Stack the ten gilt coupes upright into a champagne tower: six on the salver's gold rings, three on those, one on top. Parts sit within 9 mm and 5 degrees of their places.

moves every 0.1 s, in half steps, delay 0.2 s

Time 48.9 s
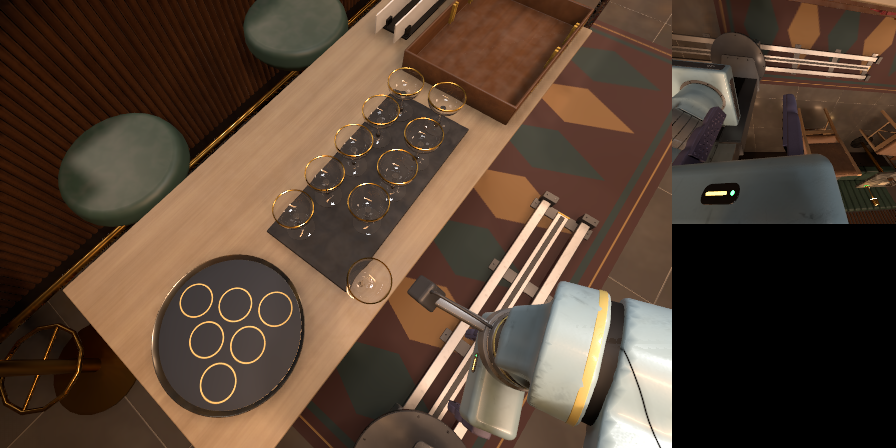C568 R539607256495599510535492593072e538539171

hold
B500497500
B500487500
B500475500
B500462500
B501453499
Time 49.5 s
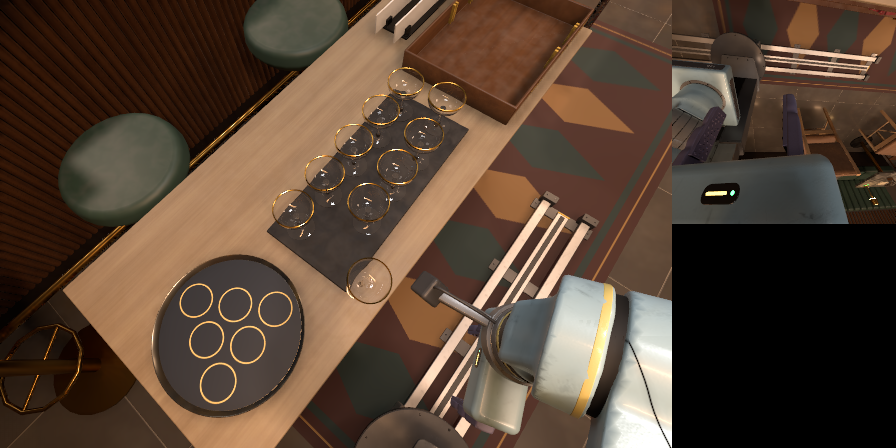C568 R542607260495599511535492593072e541539175

B501446499
B500441500
B500438500
B501438500
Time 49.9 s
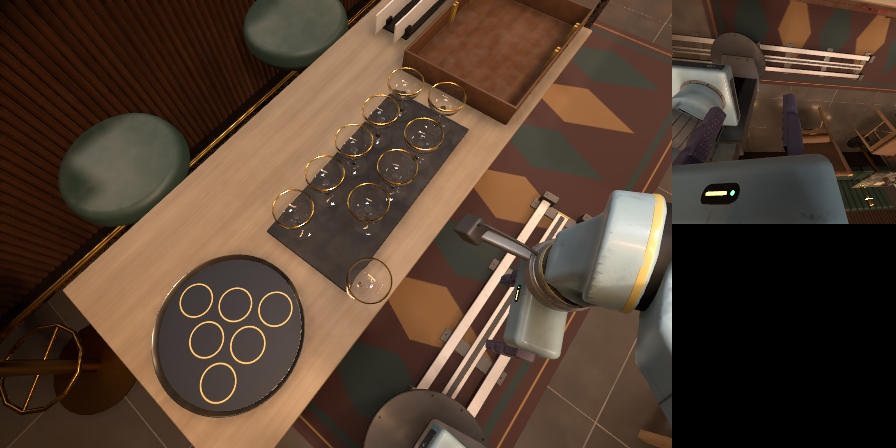C568 R557607277495599510535492593072e555539193

B501443499
B500449499
B500457500
B501467500
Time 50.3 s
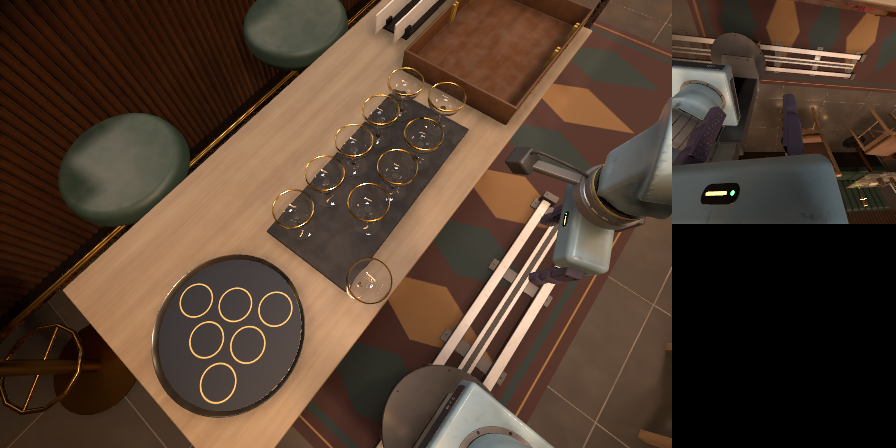C568 R573607297495599510535492593072e572539213

B501479500
B500491500
hold
hold
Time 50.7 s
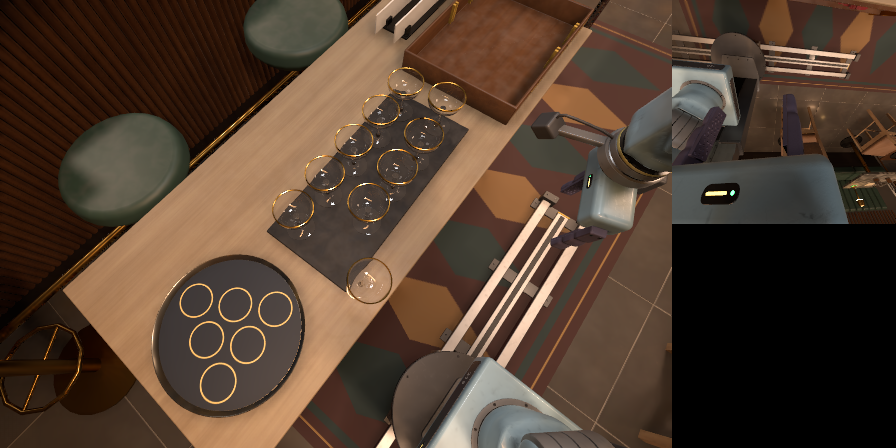C568 R580608306495599510535492593072e578539220

hold
hold
hold
R481520495500498504485
R462540487502494511470
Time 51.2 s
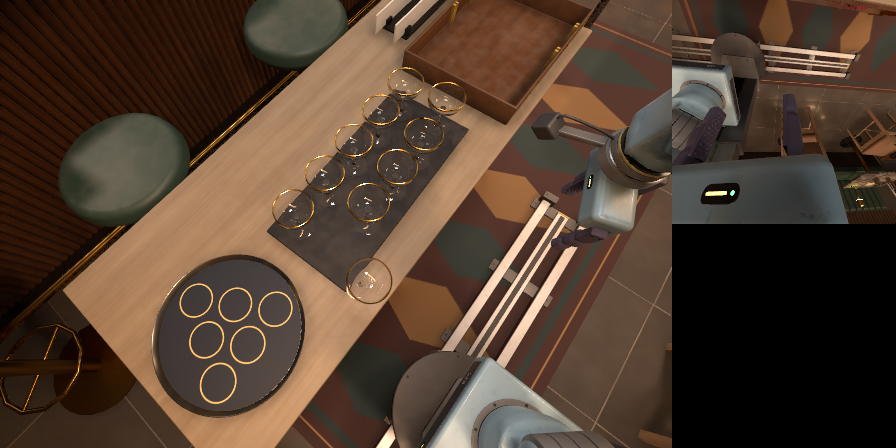C568 R579607305495599510535492593072e578539220

R455548484502488522500
R455546484504486529470
R458542488505484532500
R458538488506482534500
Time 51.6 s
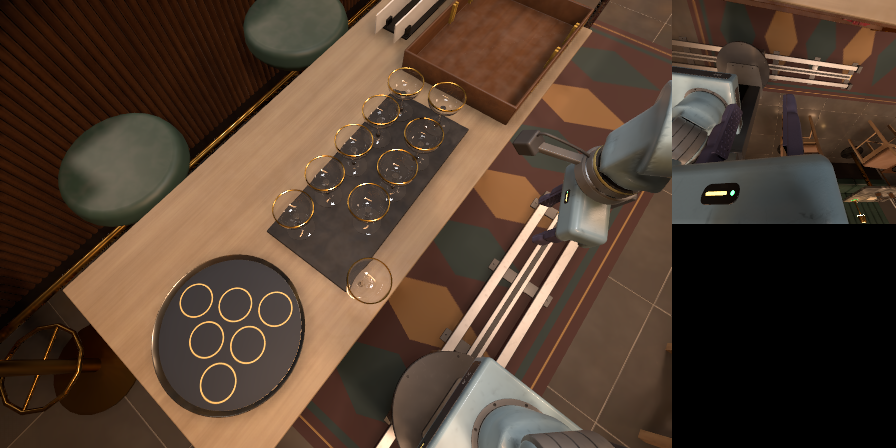C568 R571616303483598511530495595037e578539220

R459534488506484534500
R462534487504484534500
R462534487505484532500
R462534487504484534500
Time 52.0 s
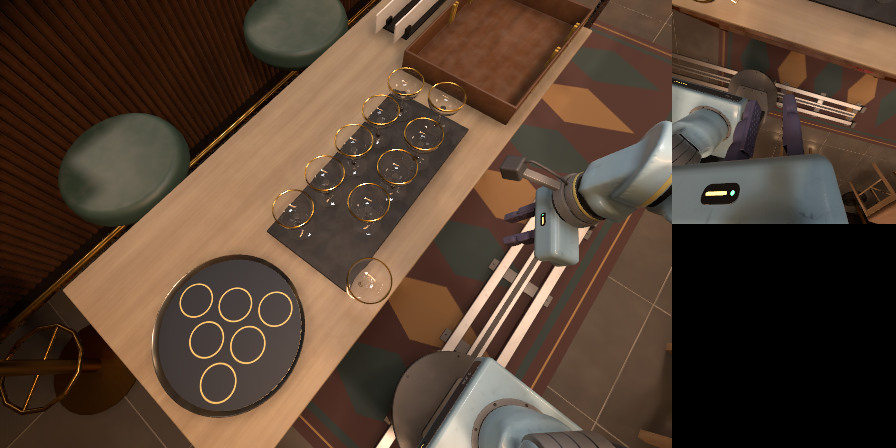C568 R562624300458590511520497598027e578540223

R460534487504482534500
R462534487505482532500
R463532485505484532500
R463532485506484534500
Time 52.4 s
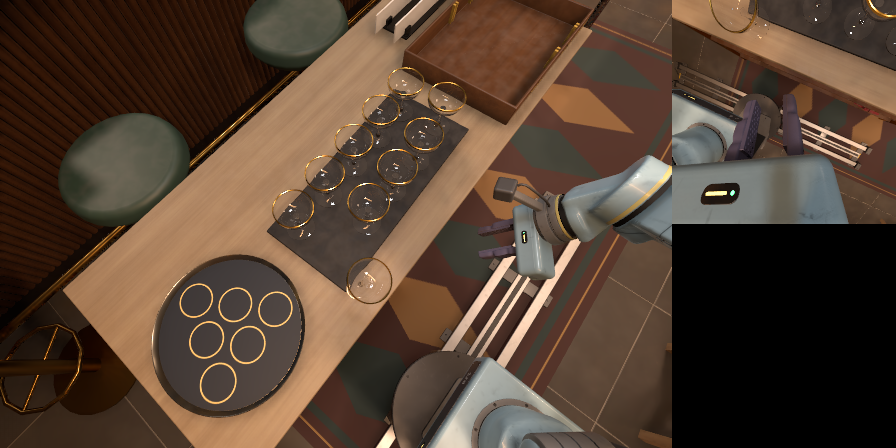C568 R554632297436576507507497600027e578541233

R463532485506482534500
R463532485505482532500
R459534484505482532500
R455538483505484532500
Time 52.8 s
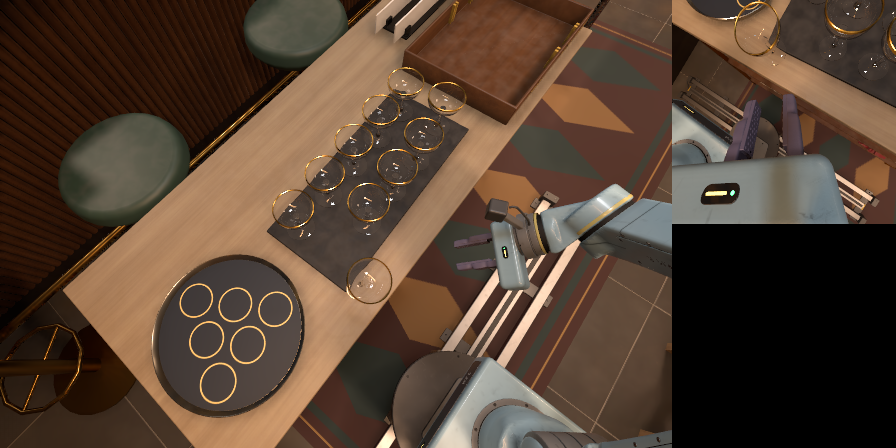C568 R545639294419558501496493600027e580545246

R452540481502486527500
R453536482504490519500
R470524488
hold
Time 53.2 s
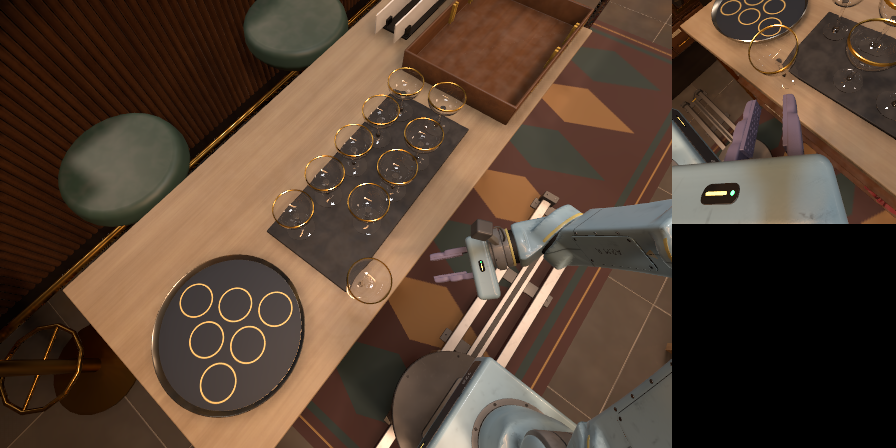C568 R535647291408540493487489599027e580553263

R500500500500500500500
hold
R497504501
R488528504
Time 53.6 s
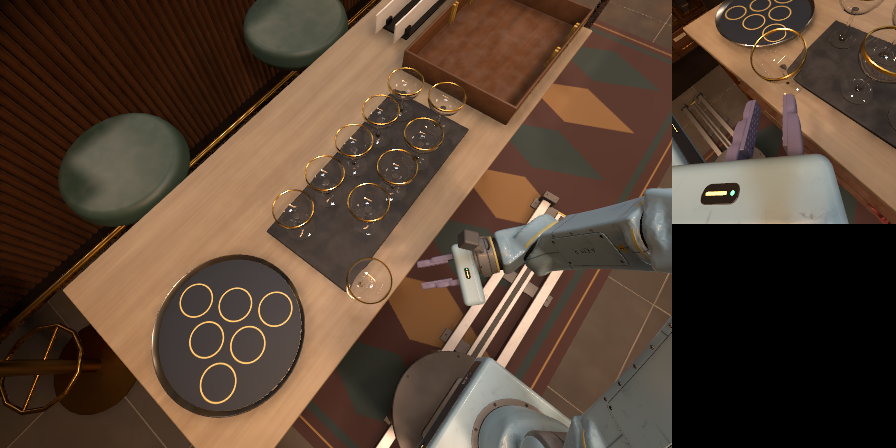C568 R533649290408538492486487598027e580554264

R474556507501500498500
R461576511503500497500
R451584509504500495500
R446578507
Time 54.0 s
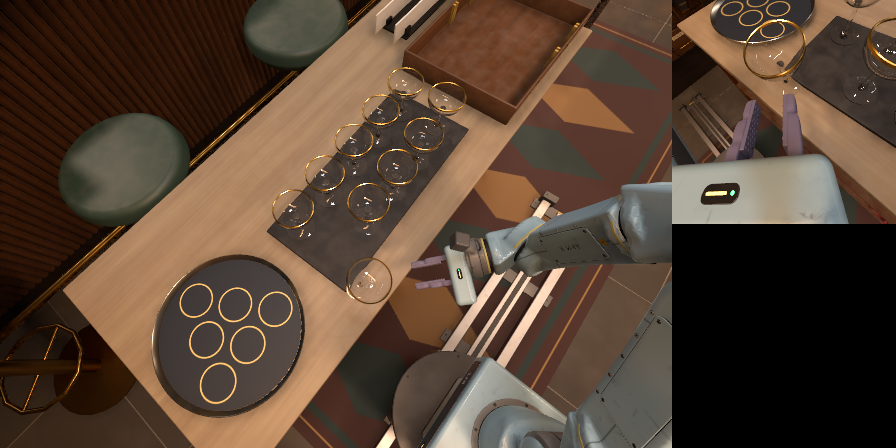C568 R529657291408538492486487598027e577561275

R442560501501502496500e462548548
R441540496
R445522493
R452514492
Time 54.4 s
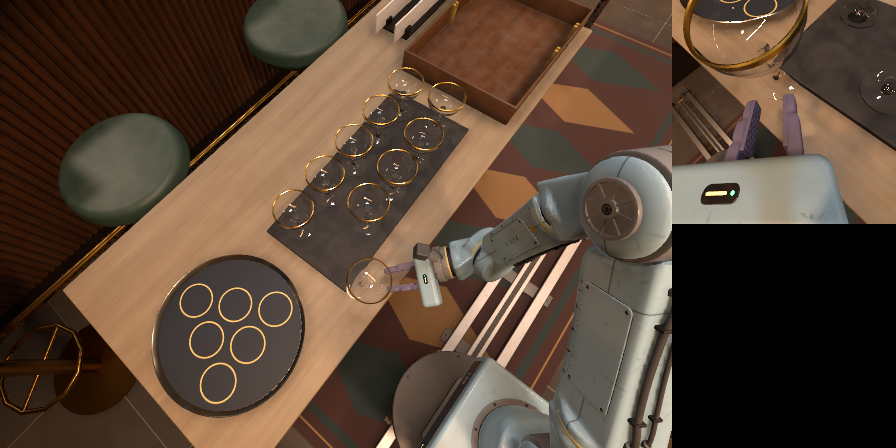C568 R517672292409541493486485598027e568571286

R461510491
R471504491
R481502493
R491500496
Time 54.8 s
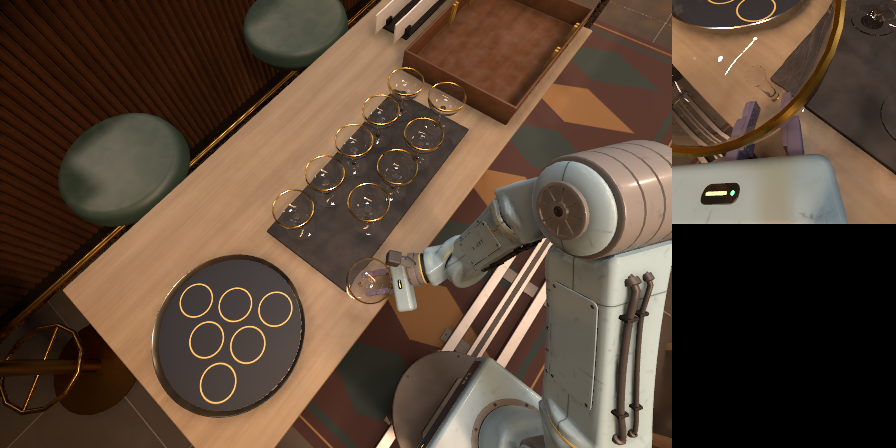C568 R507675290409541494486485598027e561574286

R496500499
hold
R500500500500500500473
hold
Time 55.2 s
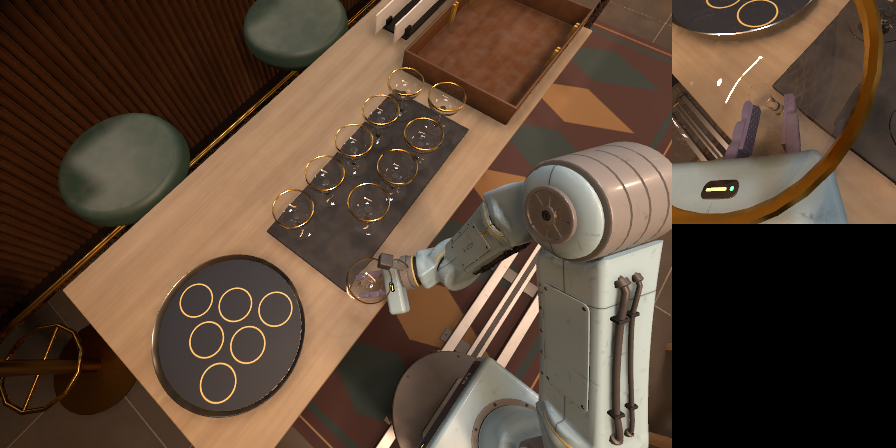C568 R505675290409541494487485598027e560574286

hold
hold
hold
hold
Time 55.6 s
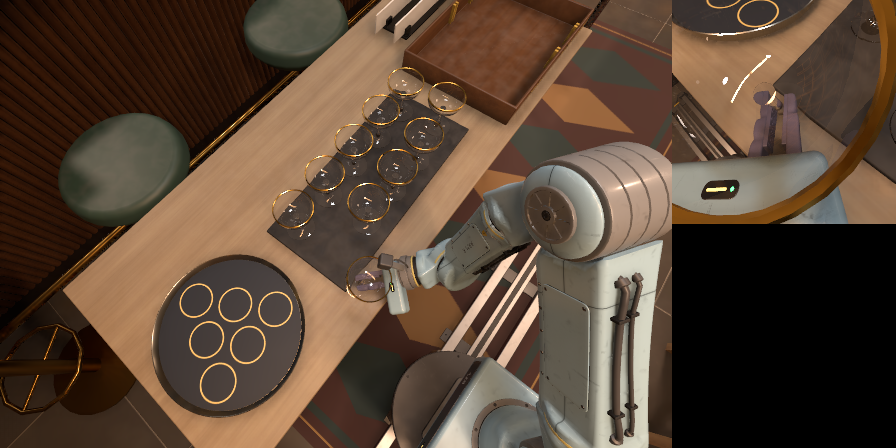C568 R505675290409541494487485598009e560574286

hold
hold
R500488500
R498476499
R493462497
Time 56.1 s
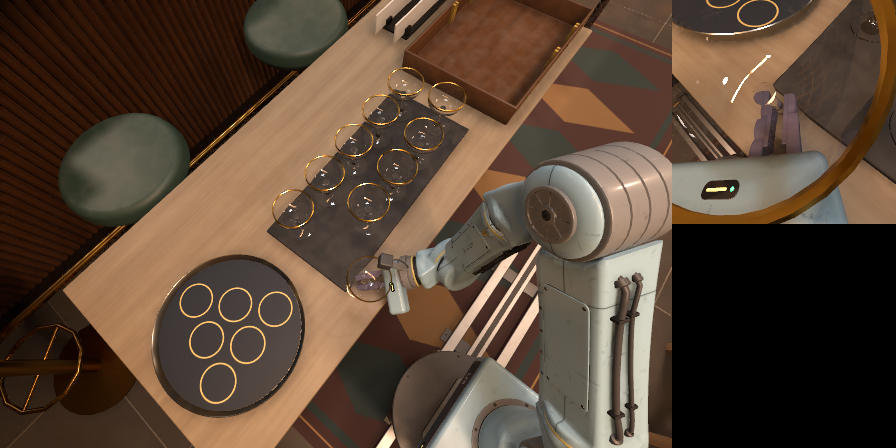C568 R505675290409541494487485598008e560573285

R484454498
R460458497498502499500
R435468496496506499500
R414480494497510497500
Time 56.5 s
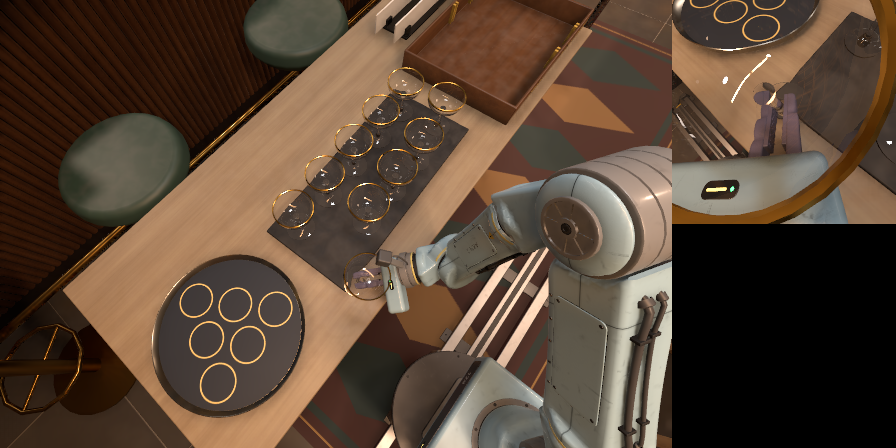C568 R502667289409541494487485598008e558566277

R406486493496512494500
R402492492494512493500
R400494491493512495500
R400496493493512495500
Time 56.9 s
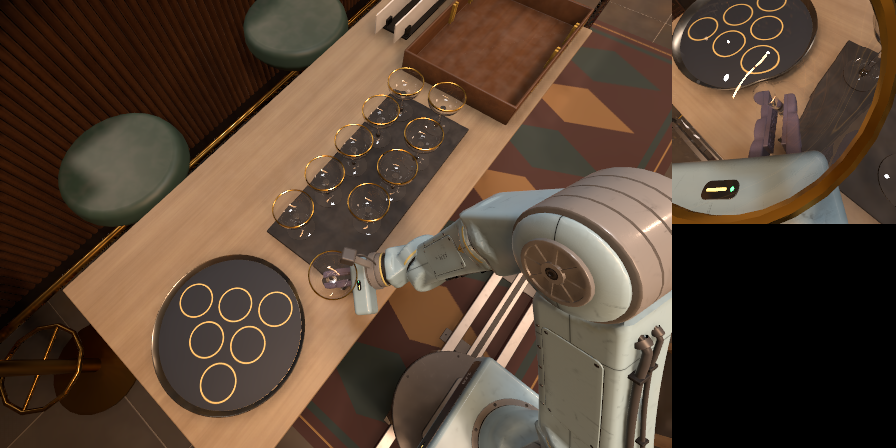C568 R483663288410544499493489599008e546563269

R400498493494514493500
R400500493494514493500e447512475
R398500492494512493500
R400500493495512496500
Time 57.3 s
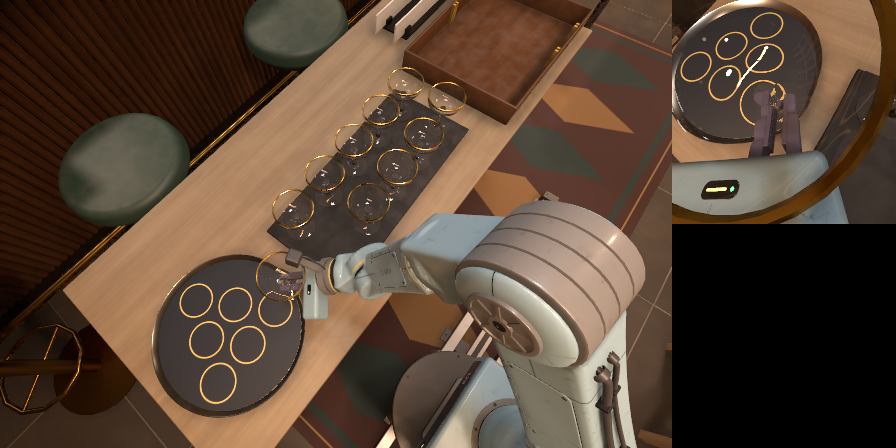C568 R461662287412548505503494600008e533565263

R402502492495512496500
R400504493496512494500
R402506494496510494500
R408510494497508497500
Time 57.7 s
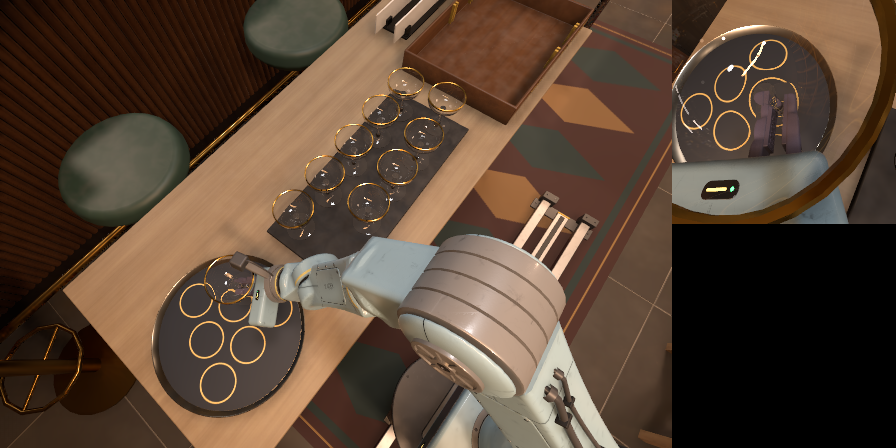C568 R439662285415551510511498599008e521569258

R416516495
R435522496500502500500
R453524499
R477516499
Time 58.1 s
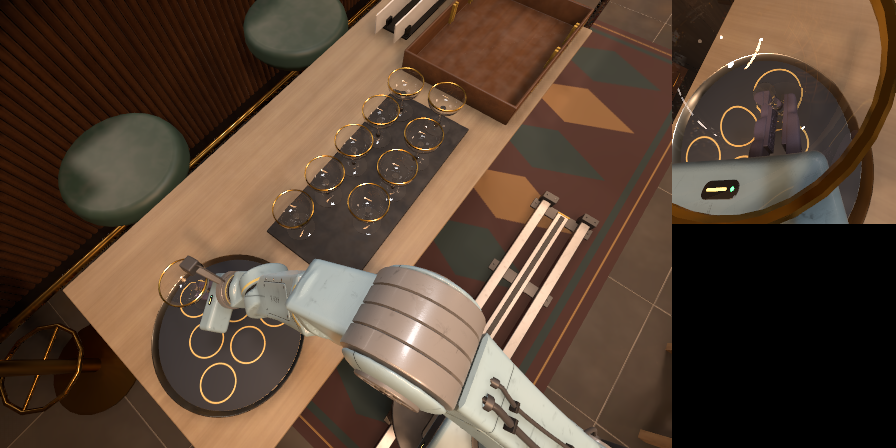C568 R420665284417554513516500599008e511577255

hold
R500498500
hold
R497502501
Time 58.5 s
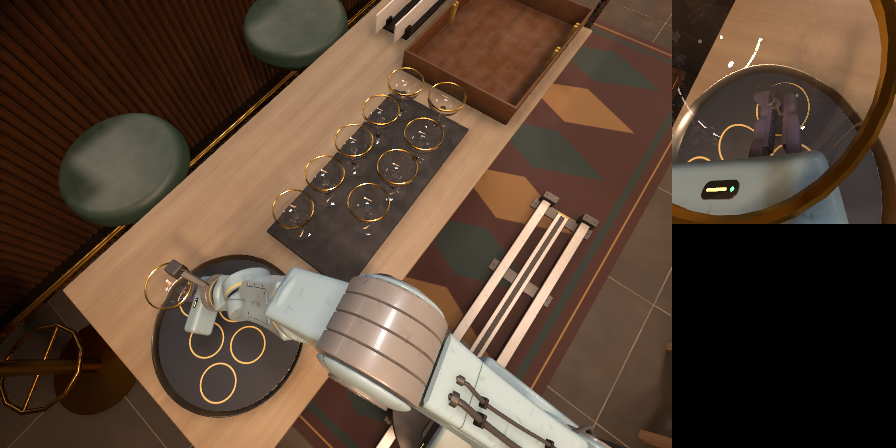C568 R415667284417553514516500599008e508580255

R492512499
R484524496
R486528497
R492526499
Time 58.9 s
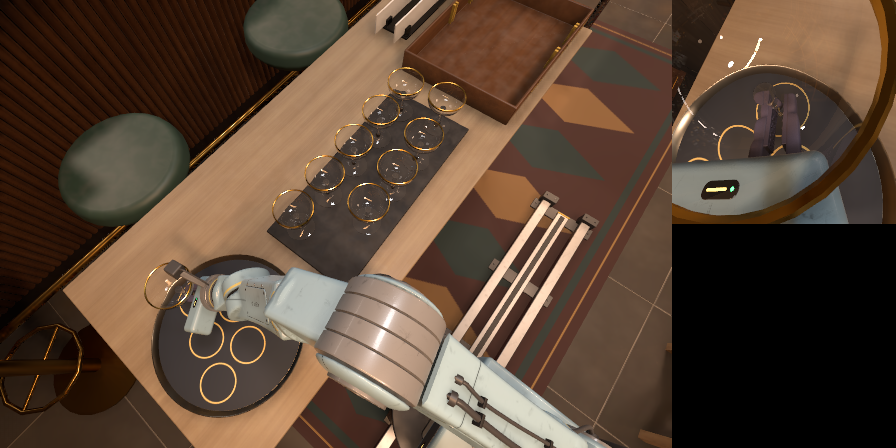C568 R414669283417554514516500599008e506582255

R496520499
R498518499
R500514500
R500510500e501508509
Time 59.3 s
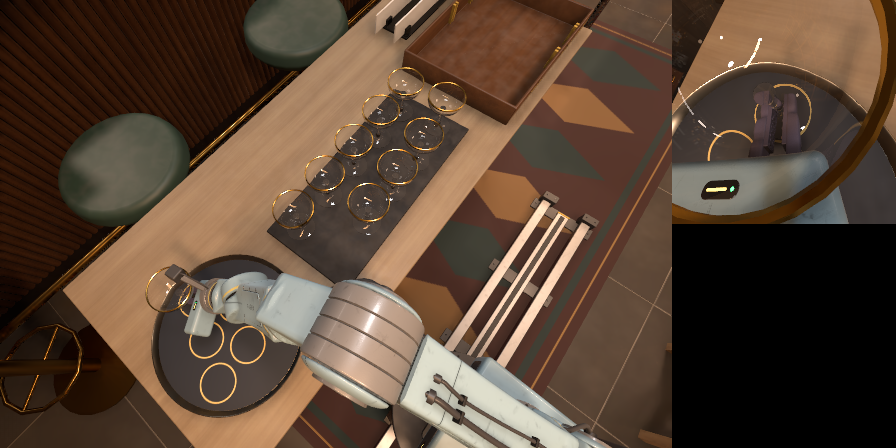C568 R412674283417554514516500599008e503586255

Re503504510
R502504501498500499519
hold
hold
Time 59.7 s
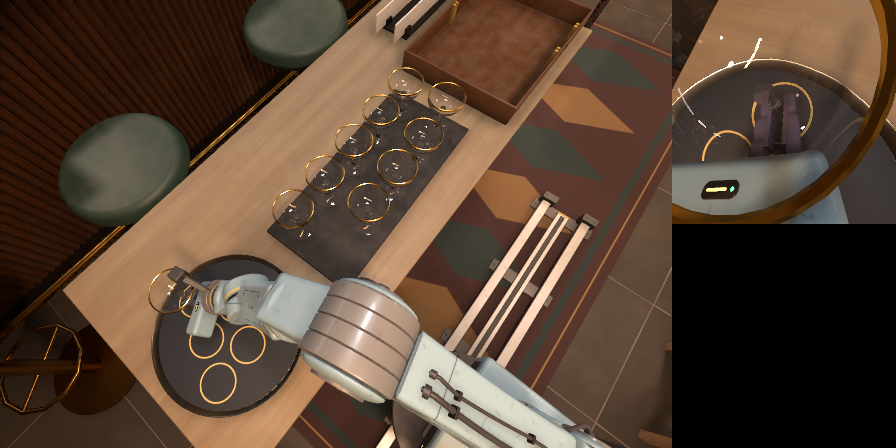C568 R412676283417554514516500599009e504587256

hold
hold
hold
R516496502
R536490501
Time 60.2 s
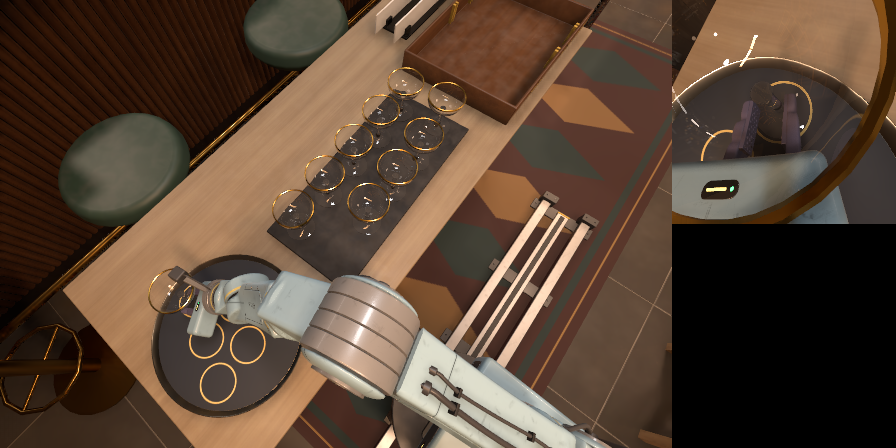C568 R412676283417554513516500599027e504587256

R558476499
R572468496
R588462500500502500500
R596460507500504500500
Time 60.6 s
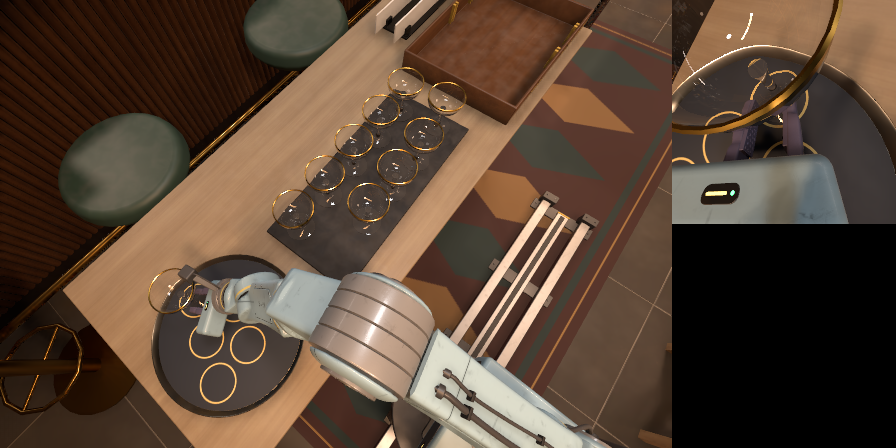C568 R421673283417554513516500599027e510579256

R600460518500510500500
R600462524500516500500
R601462528500520500500
R602462531500522500500
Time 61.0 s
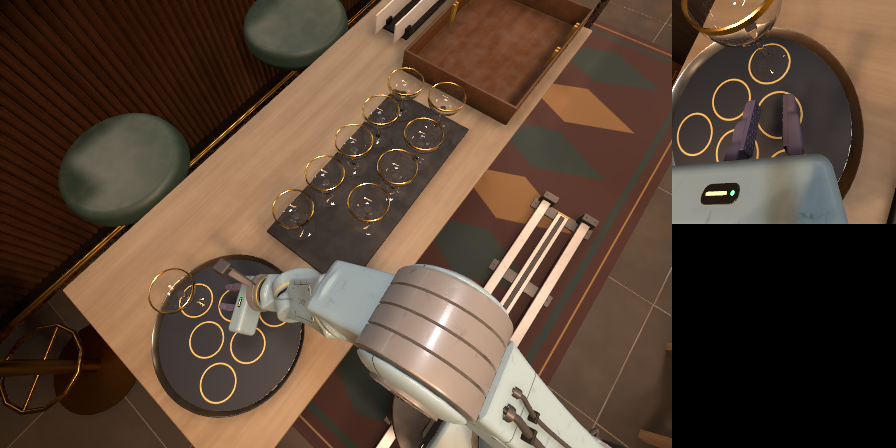C568 R442665285417553518521500598027e522566253

R600464535500524500500
R600464535500526500500
R599466537501526498500
R601468537502526501500
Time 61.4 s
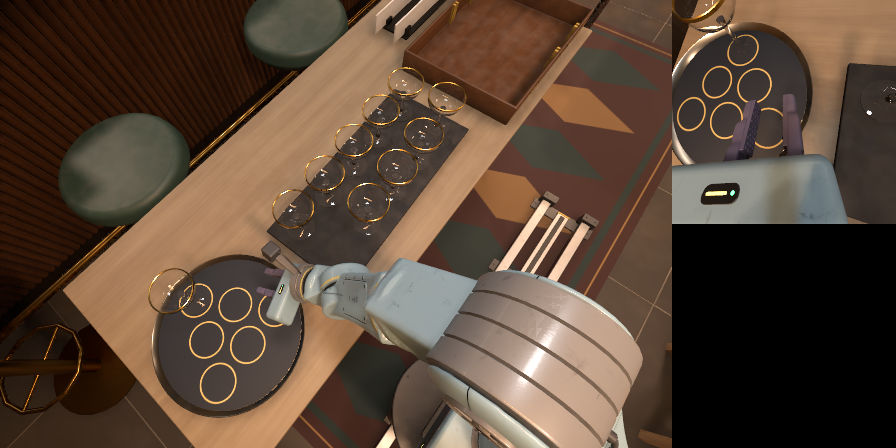C568 R465656292421553531537500593027e534556248

R601468539502526501500
R600470541500524500500e562472485
R602470542500524500500e561476487
R602474542500524500500
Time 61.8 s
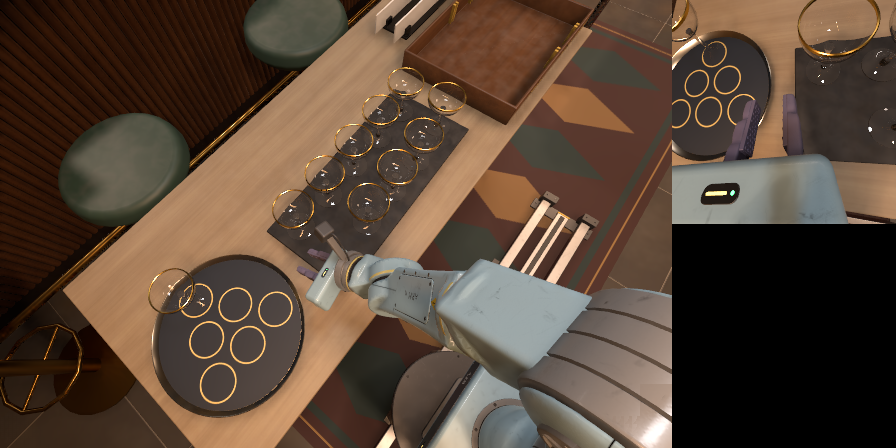C568 R484650299428553545553500585027e543551245

R600480541500524500500
R596490540500520500500
R584506537500514500500
R566518530500508500500
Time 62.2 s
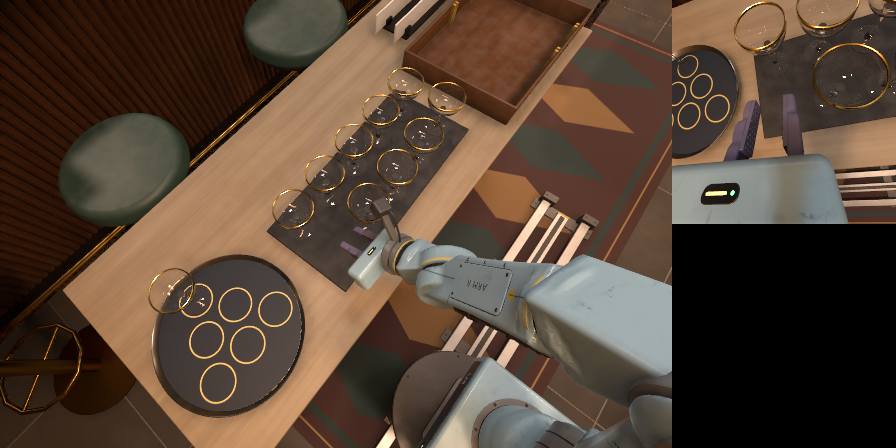C568 R509644308438553558568500573027e557546242

R537516516
hold
hold
hold
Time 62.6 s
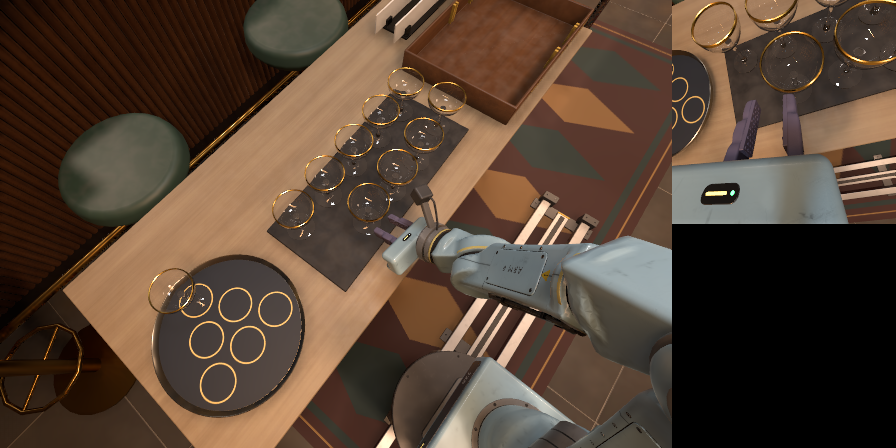C568 R521647313441553561572501569027e559547246

hold
R500500500
R505514504
R513542510
R515568517
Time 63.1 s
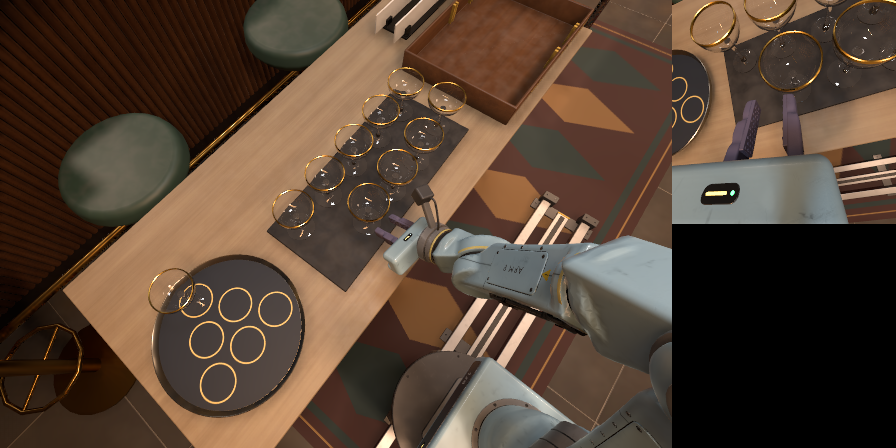C568 R521647313441552561572500570027e558548247

R511582521
R498582527
R483572532e465560572
R472554534e471548553
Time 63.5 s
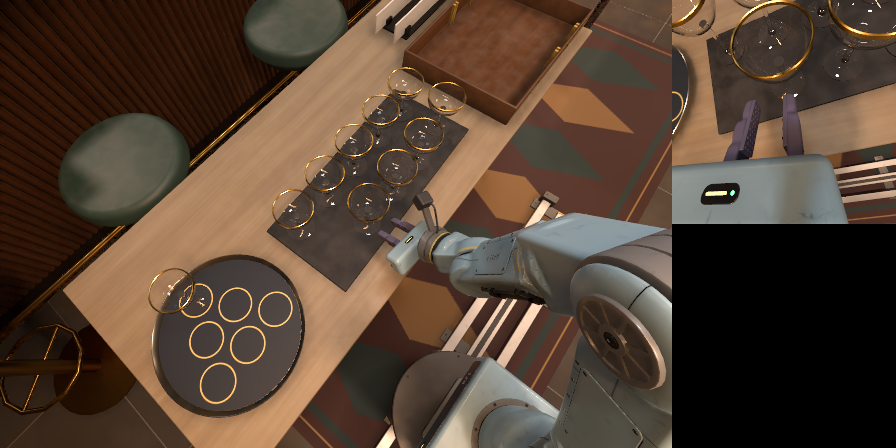C568 R523660317441553561572500570027e552555260

R467536536
R464524533
R466516526
R473508520
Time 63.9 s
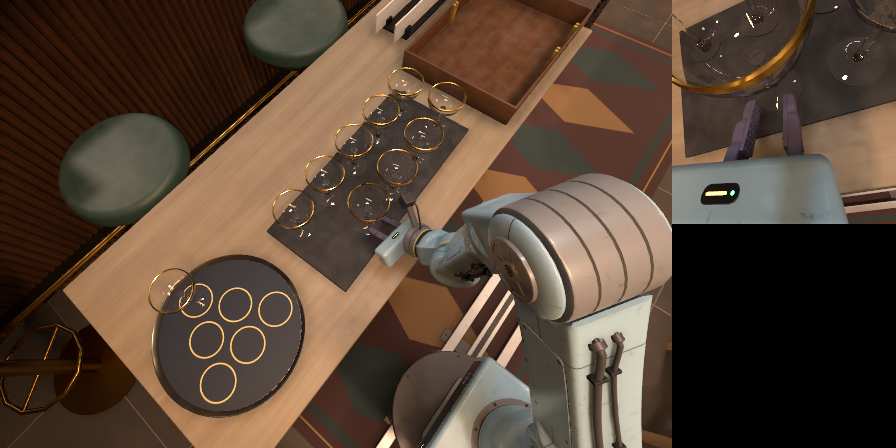C568 R517673325441553561572500570027e544568274

R480506514
R489504506
R495500502
hold
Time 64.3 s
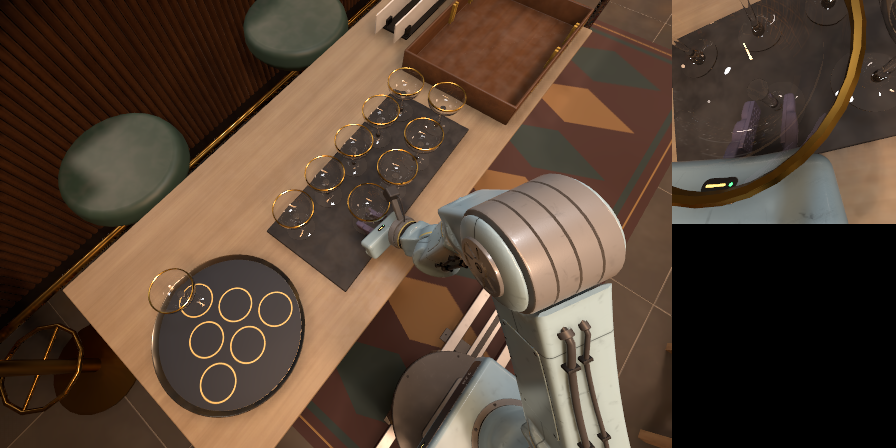C568 R511675329441553561572500570027e541570275

hold
R500500500500500500472
hold
hold
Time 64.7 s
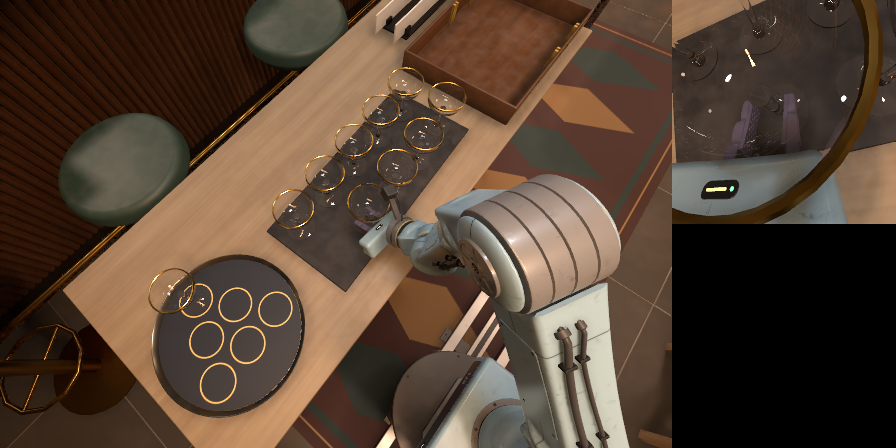C568 R511675329441553561572500570024e541570274

hold
hold
hold
hold
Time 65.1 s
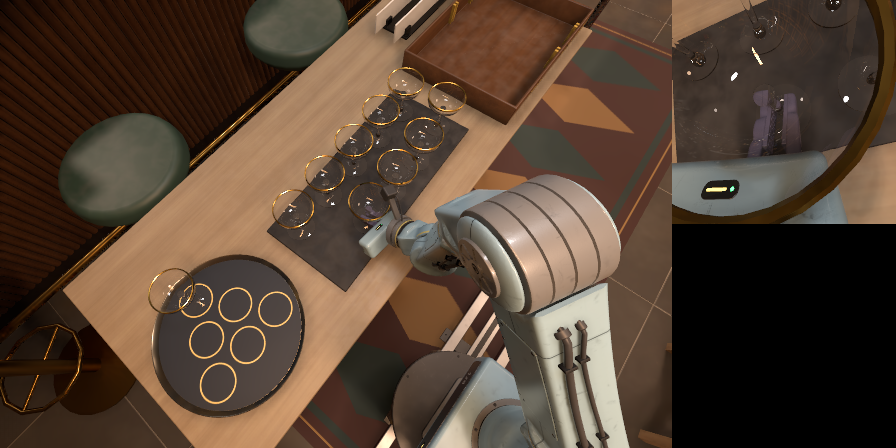C568 R511675329441553561572500570009e541570274

hold
R498476499
R495452496
R479444481500498500500
R461454468500494500500
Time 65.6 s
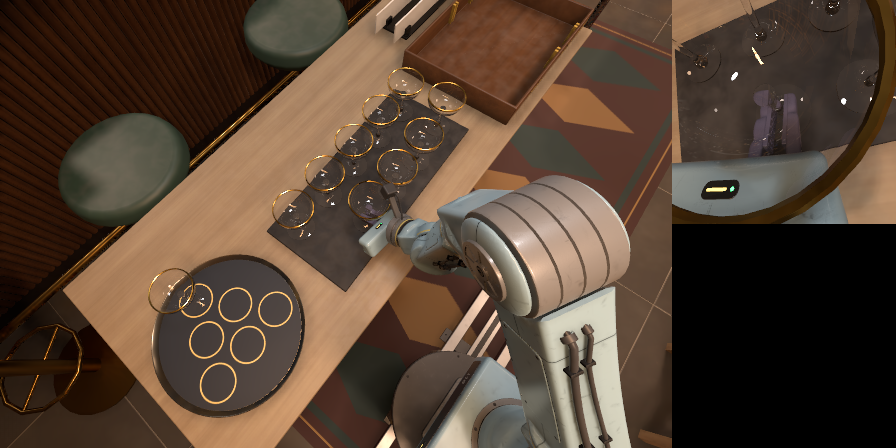C568 R511671329441553561572500570009e541568273

R438468450500486500500
R422478435500480500500
R412488427500474500500
R412492429500472500500e482494476
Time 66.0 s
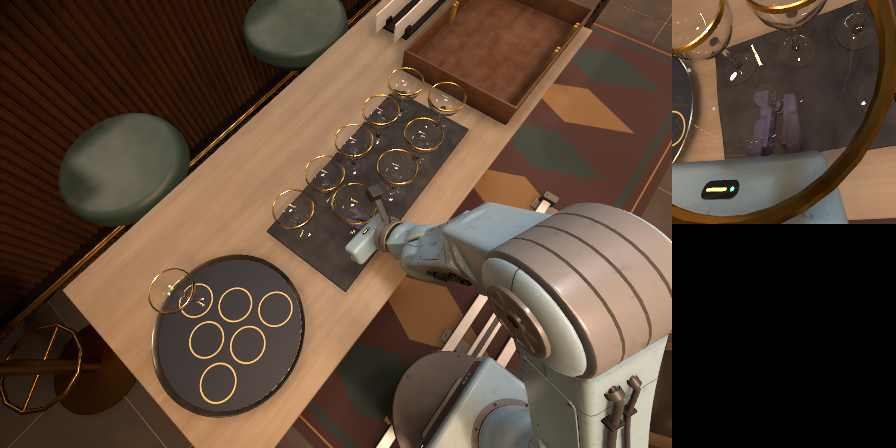C568 R498662319435553555565500576009e540560261

R412496429500472500500e479500481
R410498428500472500500e475504482
R408500428500472500500
R413502432500472500500
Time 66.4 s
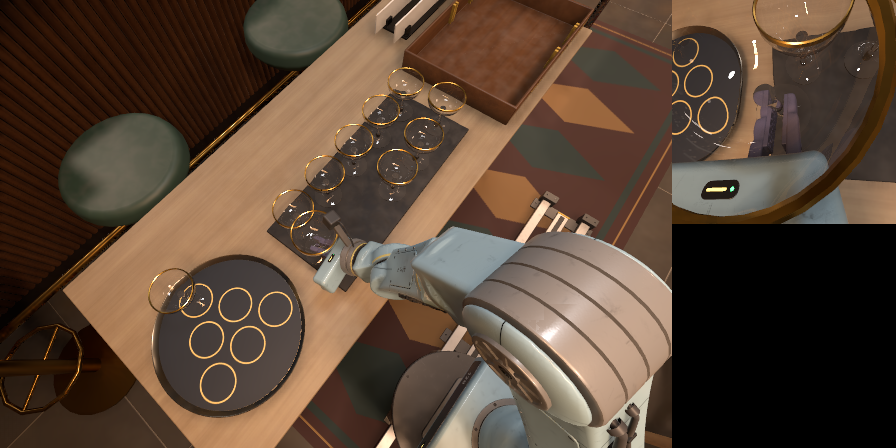C568 R478661303425553540547500588009e535560256

R411502431499472502500
R411504431499472502500
R411504431500472500500
R411504431500472500500
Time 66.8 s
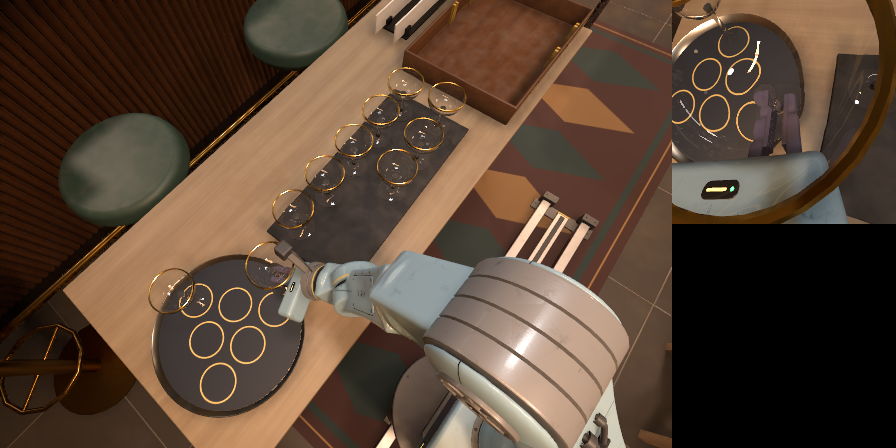C568 R458662288418553524528500596009e528562252

R411504431500474500500e467522496
R412508434500480500500e464526494
R415514437499486502500
R423520444499492502500
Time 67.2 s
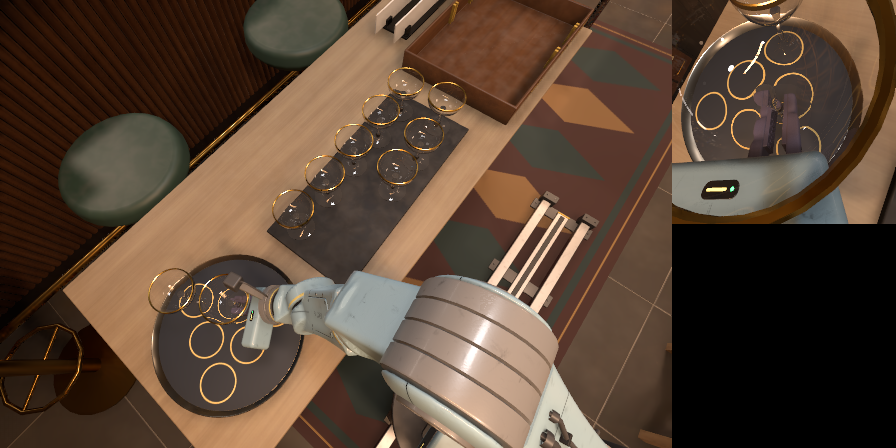C568 R439663273416553508510500600009e520567251

R441522460500496500500
R455522472
R477514487
hold
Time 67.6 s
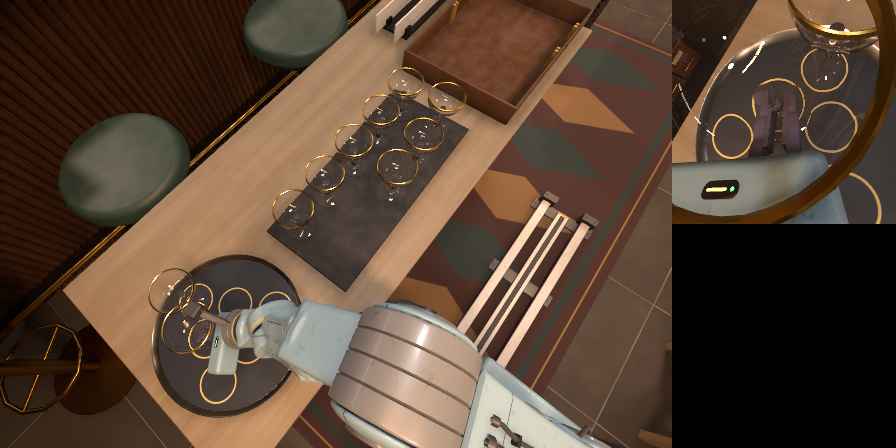C568 R425668264415553505506500600009e510573247

hold
hold
R493508495
R486518492
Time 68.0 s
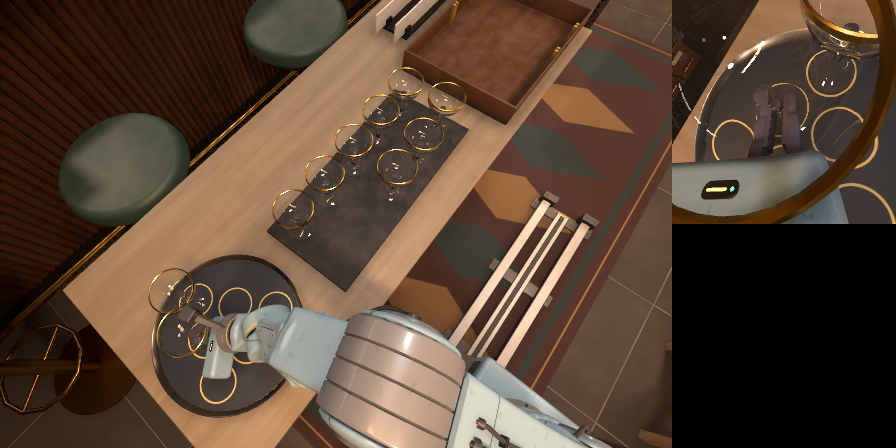C568 R424669263415553505506500600009e509574246

R486522492
R493520497
R496516499
R498516499
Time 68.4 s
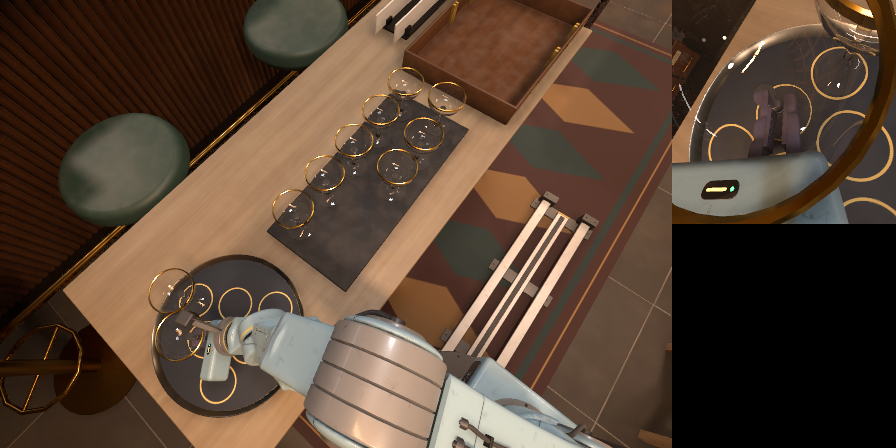C568 R421673262415553505506500600009e506577245

R499512497
R501508498
hold
R502502501500500500518
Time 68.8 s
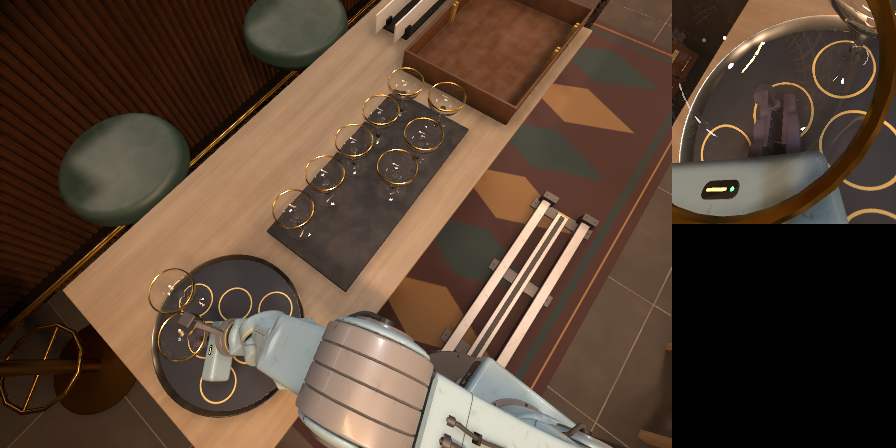C568 R421676262415553505506500600009e504579245

hold
hold
hold
hold
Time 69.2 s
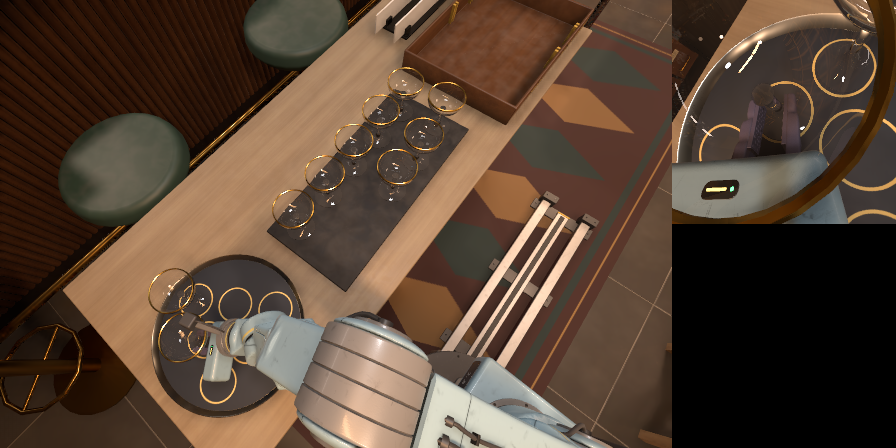C568 R421676262415553505506500600027e504579245

hold
R514496503
R533490504
R554478504
R569470503
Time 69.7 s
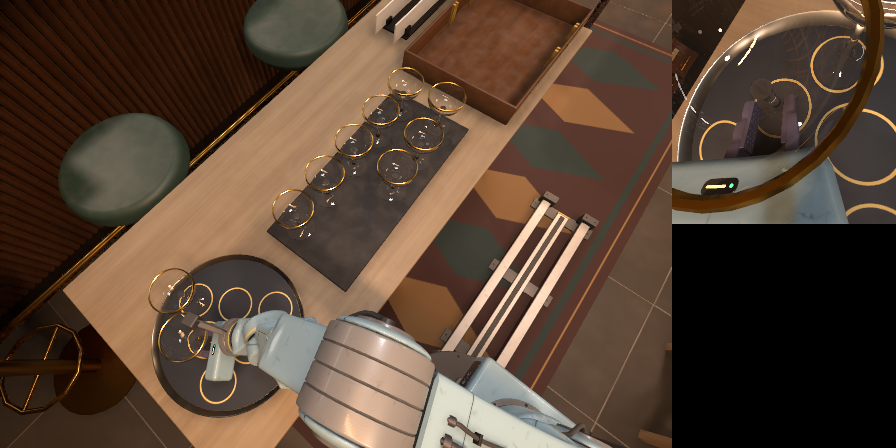C568 R425675262415553505506500600027e506577246

R579462518500504500500
R579456533500508500500
R579454550500514500500e565452510
R575452561500520500500e563456509
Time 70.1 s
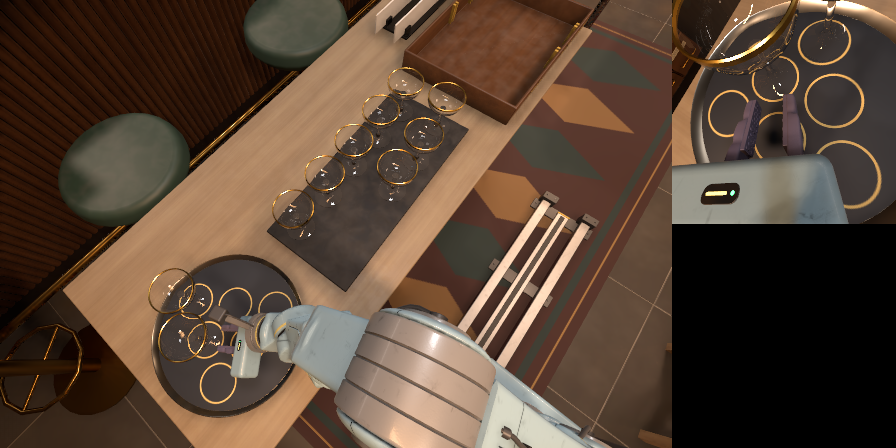C568 R441667266415553507509500600027e517567246

R570454568500522500500
R569454572500524500500
R568456574500526500500
R569456576500526500500
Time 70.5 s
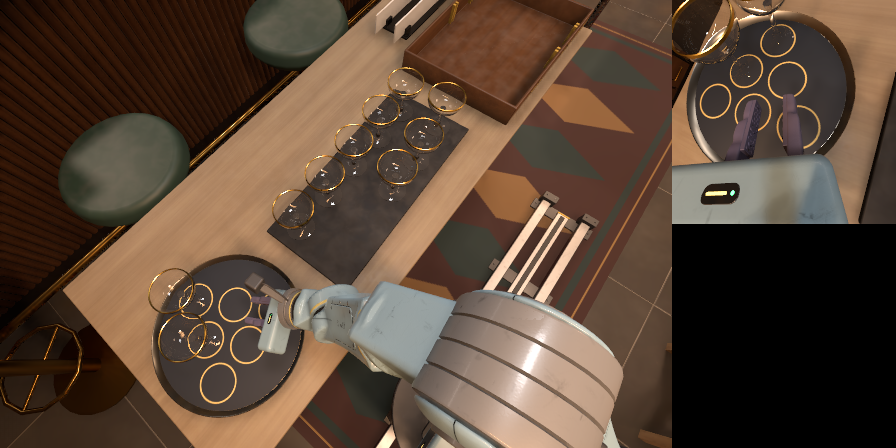C568 R457657280417552521524500597027e530558247

R567458576500526500500
R570460579502526501500
R565468575502524501500
R563478576500522500500
